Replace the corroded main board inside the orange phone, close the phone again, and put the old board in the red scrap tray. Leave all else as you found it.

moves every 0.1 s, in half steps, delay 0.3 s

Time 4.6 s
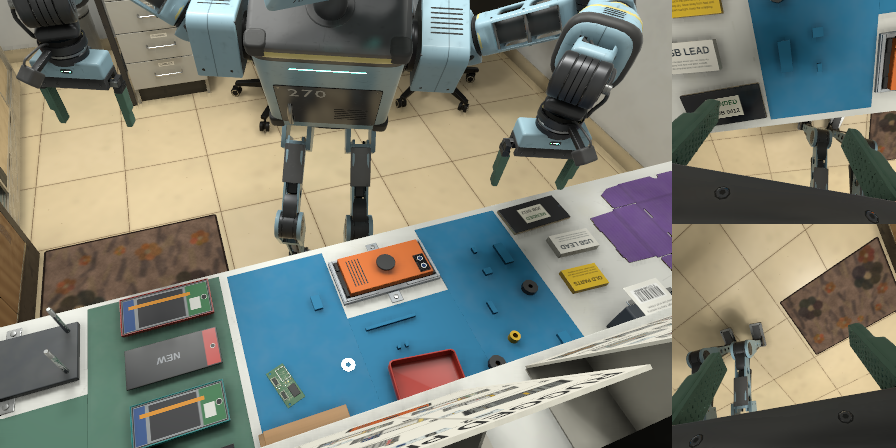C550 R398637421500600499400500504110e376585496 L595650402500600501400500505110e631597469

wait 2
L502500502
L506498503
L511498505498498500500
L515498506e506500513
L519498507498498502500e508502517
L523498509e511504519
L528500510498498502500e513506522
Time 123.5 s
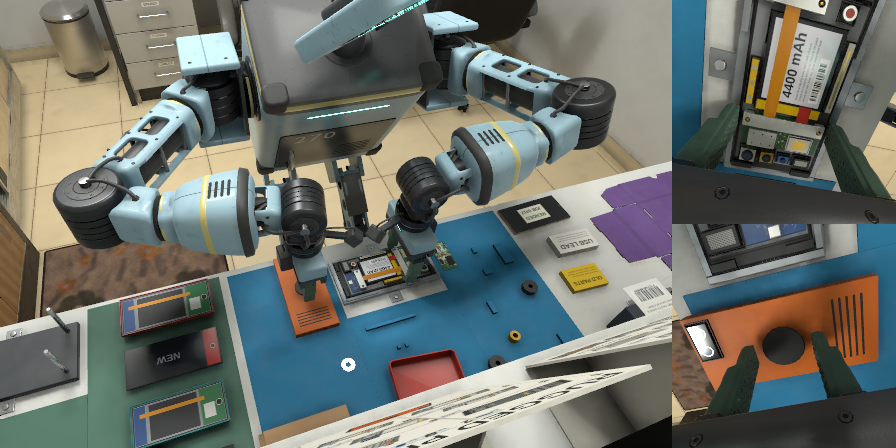C550 R493687367500600500532500405048e416635367 L539689384500600500470500595078e610619414

R500504500 L530464510
R500502500500500500460 L555468519500500500497
R500500500500500500460 L576482524e560490552
R500500500500500500460 L584498527e569502561
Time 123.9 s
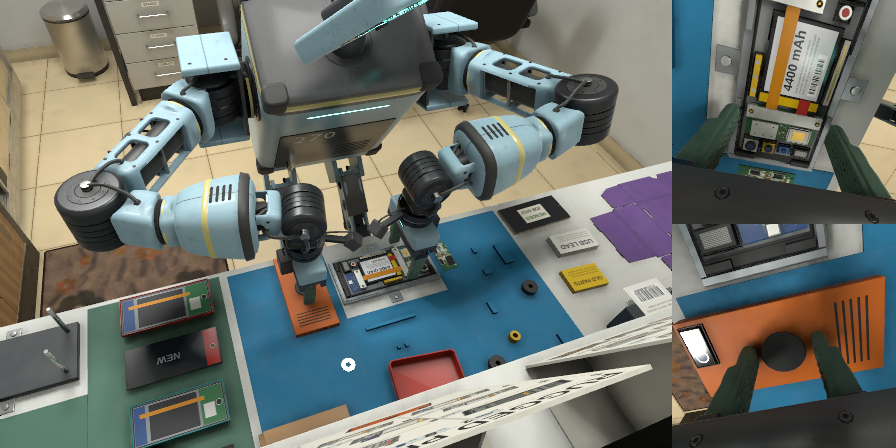C550 R493689367500600500532500405048e416636367 L542684385500600500470500595078e613617417

L576520526500502500500e558512555
L559538520
R500500500 L532540510
L510532503
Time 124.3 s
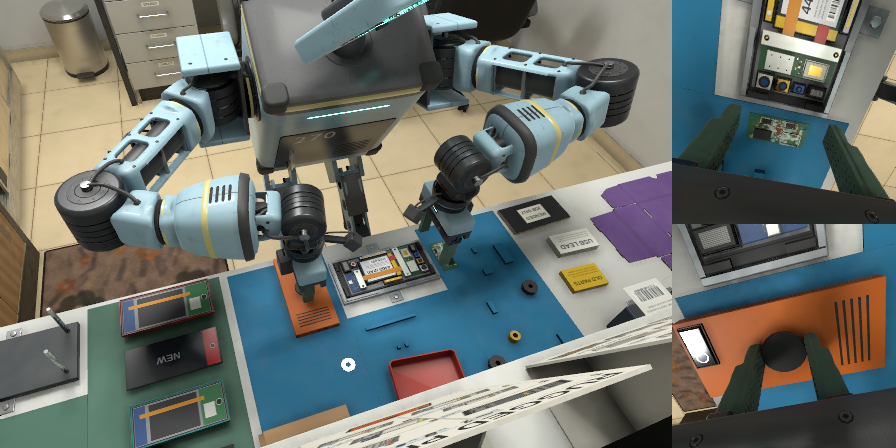C550 R493689367500600500532500405037e416636367 L559683390500600500471500596075e626617429

L502516500
L500506500
hold
hold
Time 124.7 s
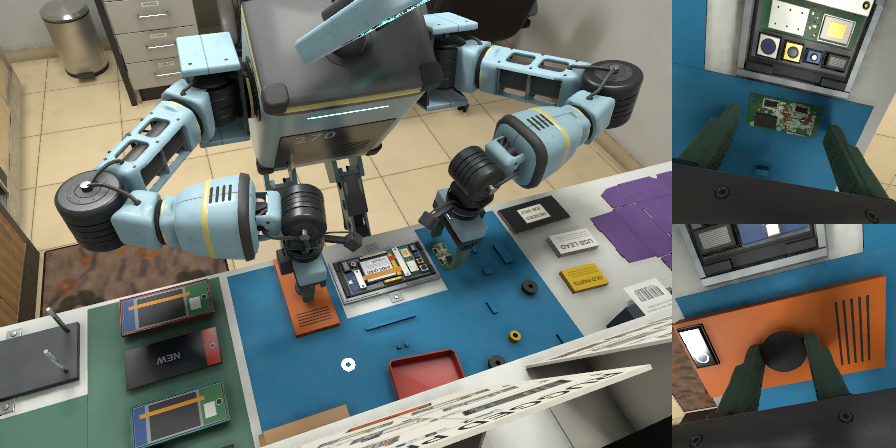C550 R493689367500600500532500405037e416636367 L563690392500600500471500596075e629621431

hold
R500484500 L500504500
R502466502500502500500 L500510502500498500500
R510456503500512500500 L500514502
R519458505500522500500 L500512500
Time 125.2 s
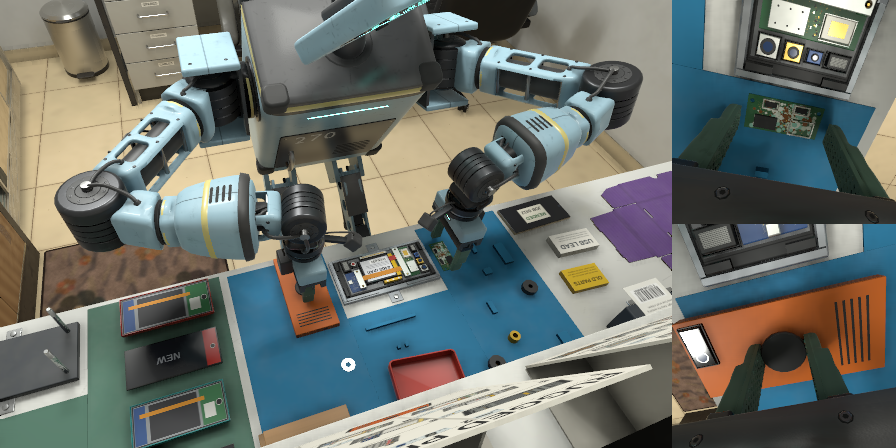C550 R493689367500600500532500405037e416635367 L563690392500600500471500596075e629621431

R527466508500530500500 L500510500
R532476510500534500500e531478492 L500508500
R532486510500536502500e531480492
R530490512500536500500 L502502500502500500460
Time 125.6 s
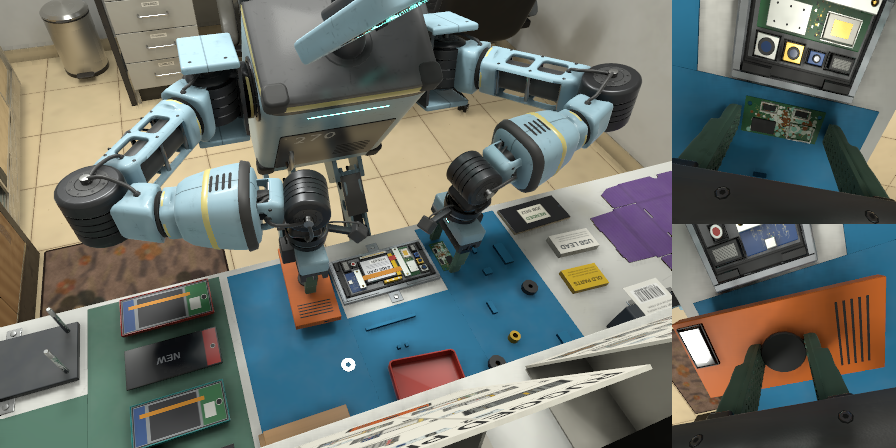C550 R496680368500600500521500402037e420631366 L563692392500600500470500595075e629623431

R532494512500536500500 L500502500502500500460
R532496510500536500500 L500502500500500500460
R532498510500534500500 L500502500500500500490
R532498510500534500500 L500502500500500500490
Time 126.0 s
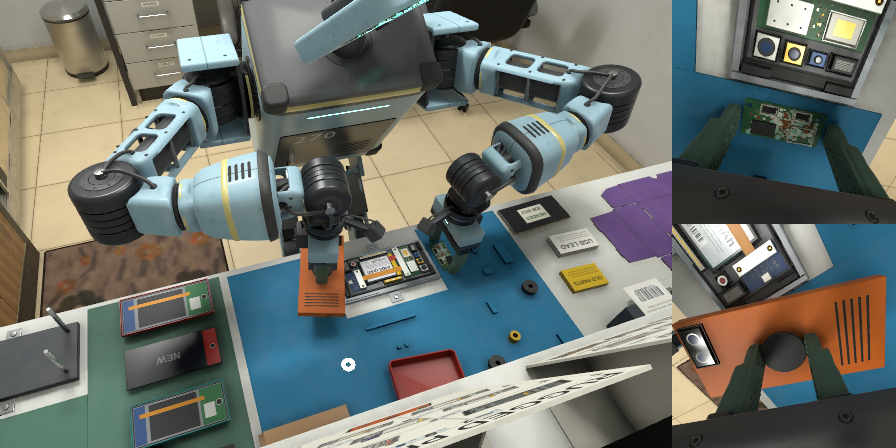C550 R502677371500600500494500400037e427628364 L563693392500600500470500595069e629623431

R532500510500536500500 L500502502500500500490
R530500512500536500500
R530500512500536500500e532488498
R532500510500536500500
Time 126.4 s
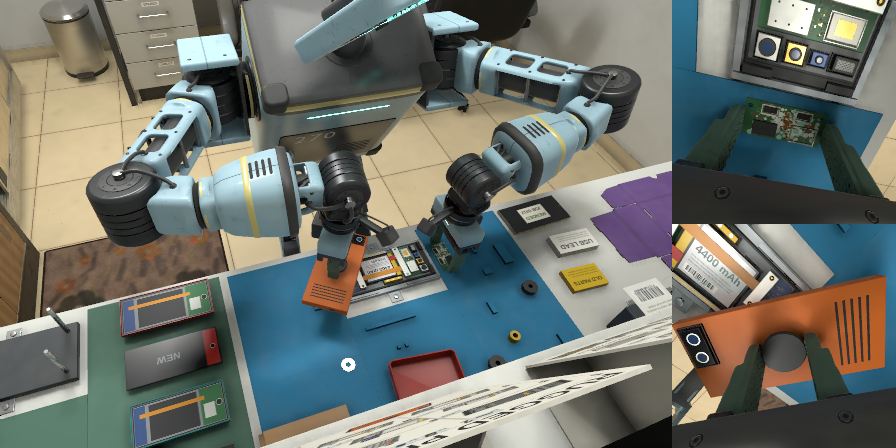C550 R509677373500600500468500405037e434627363 L563693392500600500470500595069e629623431

R532500510500536498500
R532500510500536498500
R532500510500536500500
R532500510500536500500
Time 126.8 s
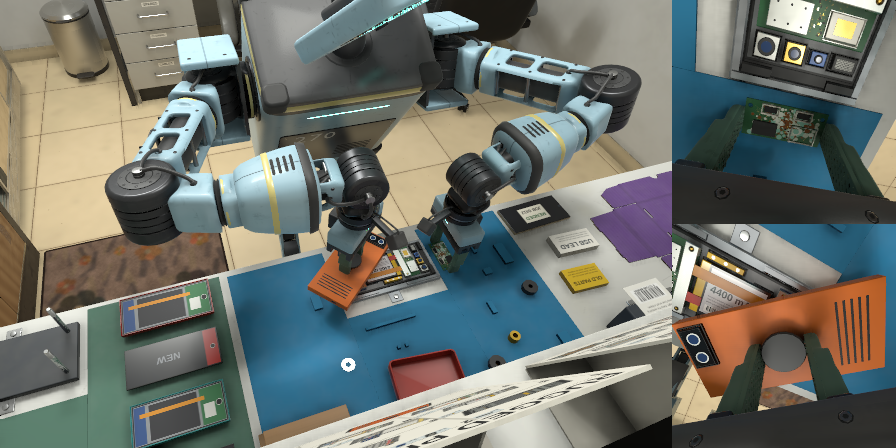C550 R516677375500600500443500418037e441625363 L563693392500600500470500595069e629623431

R532502512500536500500
R530502512500534500500
R532504510500534500500
R532506510500536500500e531492504
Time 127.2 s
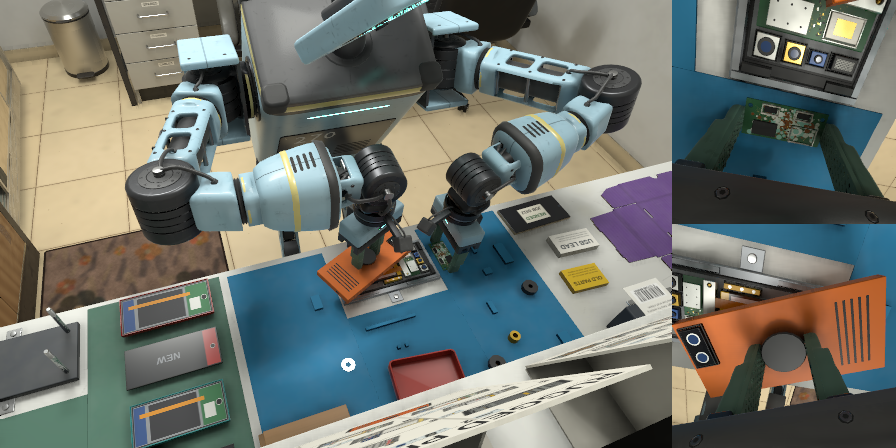C550 R523677377500600500423500436037e448625363 L563693392500600500470500595069e629623431

R528512510500532500500e529492504
R521514507498526500500
R513518504500516500500
R506520503
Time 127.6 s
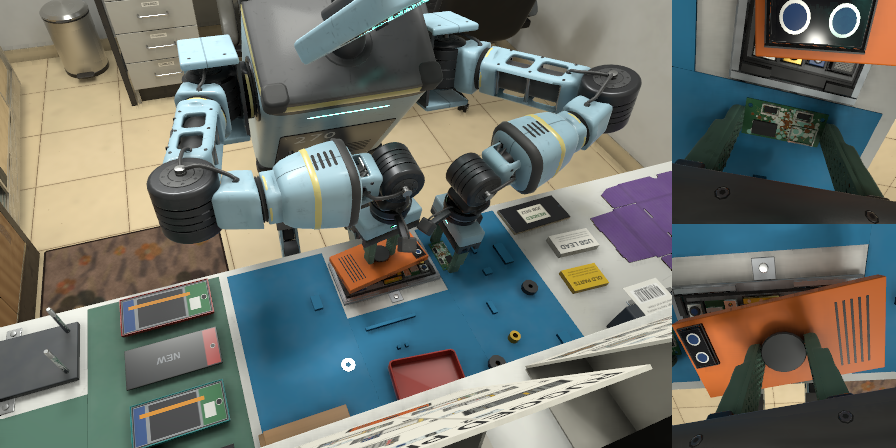C550 R530678380500600500409500458037e455624364 L563693392500600500470500595069e629623431

R502514500
hold
hold
hold
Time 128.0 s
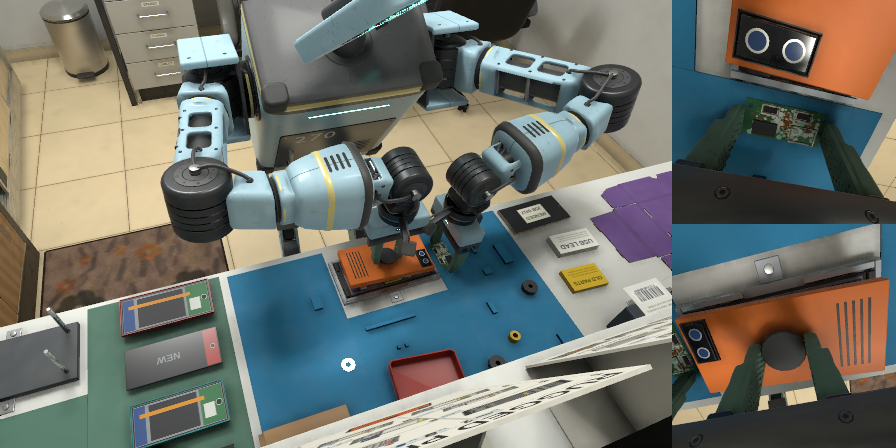C550 R532682381500600500405500467036e457625364 L563693392500600500470500595069e629623431

hold
hold
R500500500500502500500
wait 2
R500502500500496500500
R500502502500492500500
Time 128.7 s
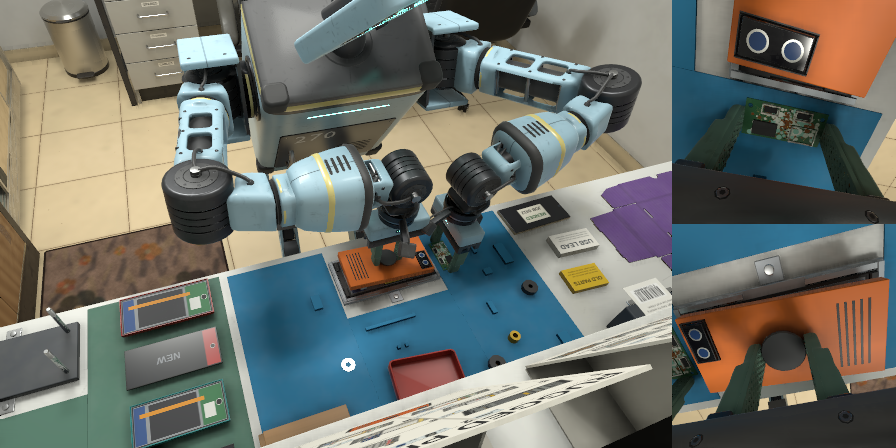C550 R532682381500600500405500468036e457625364 L563693392500600500470500595069e629623431

R500508502
R500512500
R500514500
R500512500
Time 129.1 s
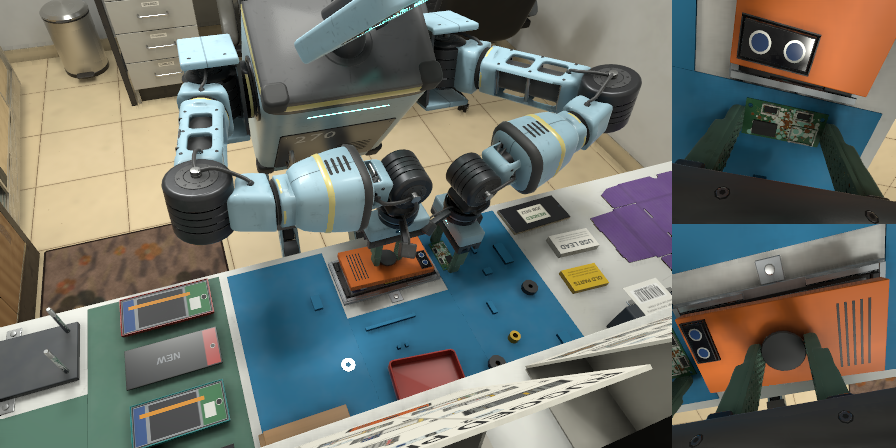C550 R532683381500600500406500465036e457626364 L563693392500600500470500595069e629623431

R500512500
R500512500
R500516498
R500522500
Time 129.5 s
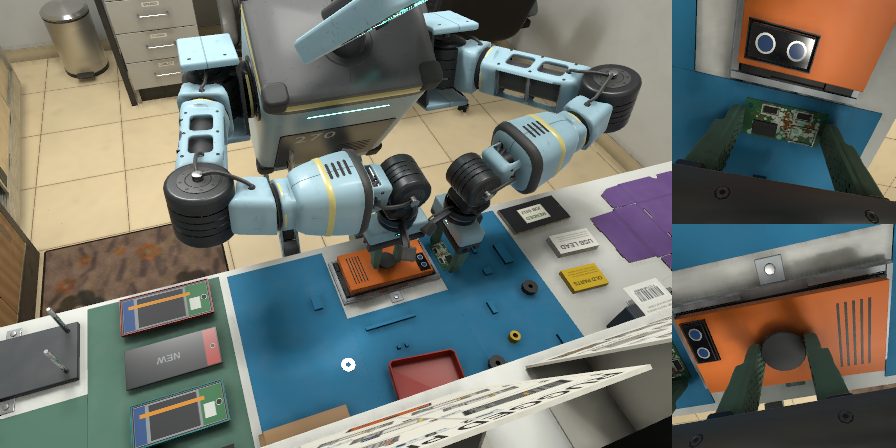C550 R532686381500600500406500465036e457627363 L563693392500600500470500595069e629623431

R500526500
R500532500
R500530500500500502500
R500528500
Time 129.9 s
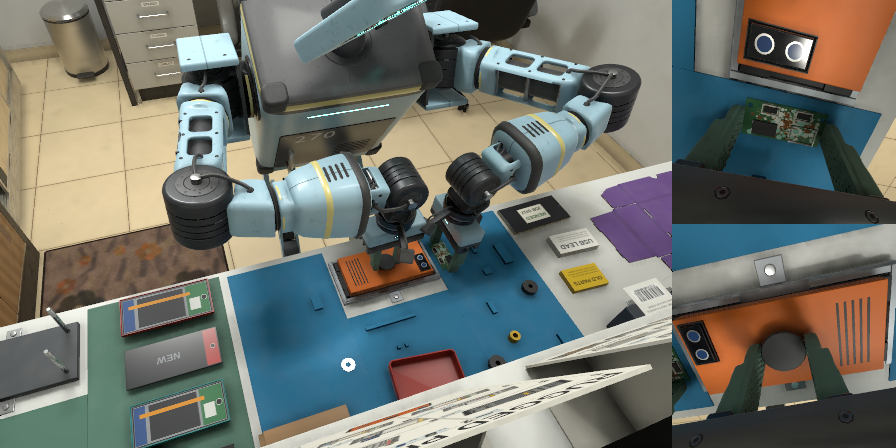C550 R532687381501600500406501465037e457628363 L563693392500600500470500595069e629623431

R500514500
R500502500
R500500500
hold
